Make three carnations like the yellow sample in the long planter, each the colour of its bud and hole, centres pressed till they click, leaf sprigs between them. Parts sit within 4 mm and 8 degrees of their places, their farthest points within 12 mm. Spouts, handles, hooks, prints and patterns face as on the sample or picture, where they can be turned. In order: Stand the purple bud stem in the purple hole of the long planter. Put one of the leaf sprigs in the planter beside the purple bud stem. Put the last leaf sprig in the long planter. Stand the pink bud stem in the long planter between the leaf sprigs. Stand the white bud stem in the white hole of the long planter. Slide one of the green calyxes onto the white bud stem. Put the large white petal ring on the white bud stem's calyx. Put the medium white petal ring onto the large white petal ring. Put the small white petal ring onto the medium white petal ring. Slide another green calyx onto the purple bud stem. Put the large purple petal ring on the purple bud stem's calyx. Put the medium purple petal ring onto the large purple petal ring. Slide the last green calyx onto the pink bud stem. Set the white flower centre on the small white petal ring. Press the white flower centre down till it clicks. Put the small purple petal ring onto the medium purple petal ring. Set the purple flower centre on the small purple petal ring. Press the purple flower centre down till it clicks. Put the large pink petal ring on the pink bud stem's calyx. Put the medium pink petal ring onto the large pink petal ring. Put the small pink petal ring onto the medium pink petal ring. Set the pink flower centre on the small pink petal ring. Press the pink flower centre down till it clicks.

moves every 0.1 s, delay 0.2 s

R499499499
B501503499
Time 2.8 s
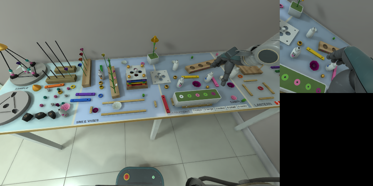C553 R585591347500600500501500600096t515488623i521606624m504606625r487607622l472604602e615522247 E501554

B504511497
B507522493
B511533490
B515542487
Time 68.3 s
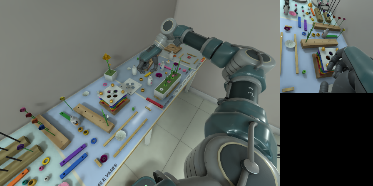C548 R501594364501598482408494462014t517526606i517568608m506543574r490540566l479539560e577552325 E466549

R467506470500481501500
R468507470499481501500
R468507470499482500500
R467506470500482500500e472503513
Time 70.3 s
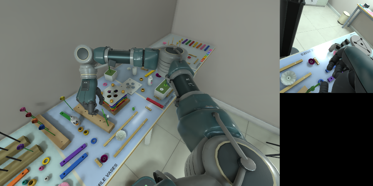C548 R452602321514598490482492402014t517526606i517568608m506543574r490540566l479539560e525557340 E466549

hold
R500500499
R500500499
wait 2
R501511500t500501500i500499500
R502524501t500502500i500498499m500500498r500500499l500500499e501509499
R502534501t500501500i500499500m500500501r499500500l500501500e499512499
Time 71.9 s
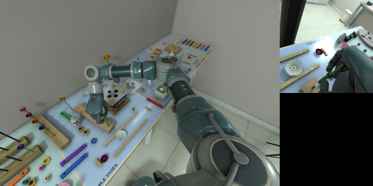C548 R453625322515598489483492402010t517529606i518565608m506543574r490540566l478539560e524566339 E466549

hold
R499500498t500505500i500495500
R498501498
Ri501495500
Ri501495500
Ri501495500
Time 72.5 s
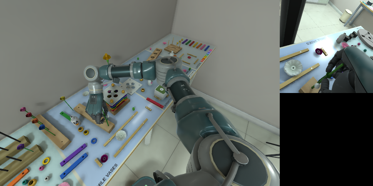C548 R453625322515598489483492402004t517533606i518561608m506543574r490540566l478539560e524566339 E466549

R500499499t500501500i500495500
R500498499t500502500i500495500
Rt500503500i500495500
R500498498t500503500i501495499
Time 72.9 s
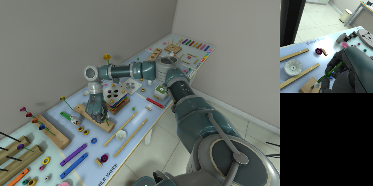C548 R453625322515598489483492402000t517535606i519555608m506543574r490540566l478539560e524566339 E466549

R500496498t500499500i500499499
R500491499t500500499i500499499m500500499r500500499l501500499
R500485500m500500498r500500497l501501498
R500477500t500503499i500498499m500500497
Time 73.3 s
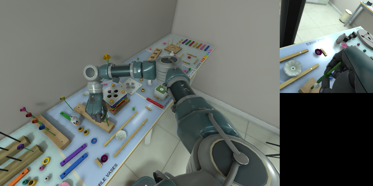C548 R453622322515598489483492402000t517535606i519553608m506543574r490540566l479539560e524565339 E466549

R501472500500502500500l500500498
R509470506500508500500m500500498r500500498l500500498e518486502
R518473513501515499500e532485501
R526481519501519499500t501501499r500501499e540489499
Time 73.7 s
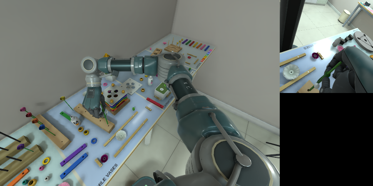C548 R455612324514598489478492403000t517536606i519553608m507543571r490540563l479539557e528561340 E466549

R529488521500519500500m500500499e543495496
R530493523500519500500e541497494
R530495523500519499500e539497492
R531497523500519499500e538497490
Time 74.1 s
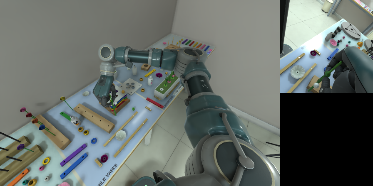C548 R466606333511598486451493413000t518536606i519553608m507543570r490541562l479540556e546557338 E466549

R531497523501519499500e538495488
R531498523501518500500
R531498523500518500500
R531499523500519499500
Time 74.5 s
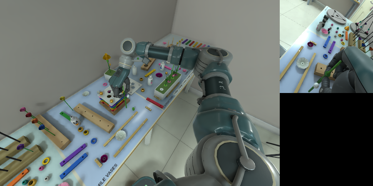C548 R482604345507598483426494433000t518536606i519553608m507543570r490541562l479540556e562555333 E466549

R532499523501519499500
R531499523501519499500
R531499523501519499500
R531499523500519499500
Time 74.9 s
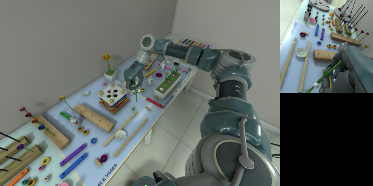C548 R494604354504598482412495453000t518536606i519553608m507543570r490541562l479540556e574555326 E466549

R532499523500518500500e519496486
R531499523501518500500e517495487
R531499523501519499500e515496488
R531498523500519499500
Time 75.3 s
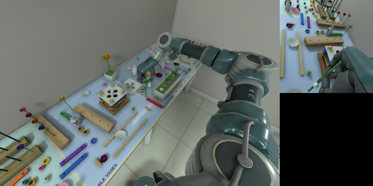C548 R507604365499598482402495480000t518536606i519553608m507543570r490541562l479540556e583554320 E466549

R531497523500519499500
R531497523501519499500
R531497523501519499500
R531497522500519499500
